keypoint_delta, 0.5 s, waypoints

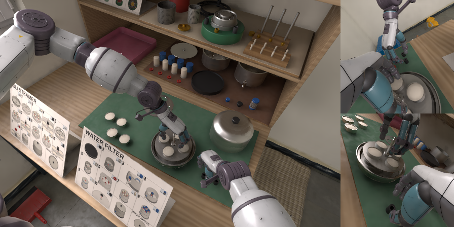R 185 853 373, -1 100 0, -20 0 98, 38, tips 21 29 153, 34 87 154, 9 87 154. L 39 795 495, 0 100 -3, -92 2 39, 64, tips 21 -16 154, 34 -100 155, 9 -100 155. Base. Camera 926, 3 77 63, 100 -3 0

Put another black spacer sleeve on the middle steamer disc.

R500500501499500504501500495t500499500i500500500m500499499 L468519662513501433515497526t500500500i500500500m500500500 B500500500
